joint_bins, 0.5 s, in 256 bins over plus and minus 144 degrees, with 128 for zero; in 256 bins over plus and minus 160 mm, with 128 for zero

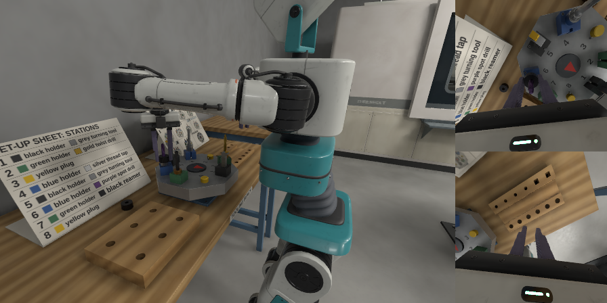R joints 98 80 -89 121 -84 97 -103, 361 -361 193, 0 0 -100, -58 -81 0, 24. L joints 94 20 -95 82 -86 87 -166, 508 73 149, 0 0 -100, -73 -68 0, 36. Torso joints 380. Base. Camera -45 691 472, 40 -85 -35, -90 -43 2

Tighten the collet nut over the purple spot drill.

128 128 128 128 128 128 128 48 128 128 128 128 128 128 139 93 128 128 128 128
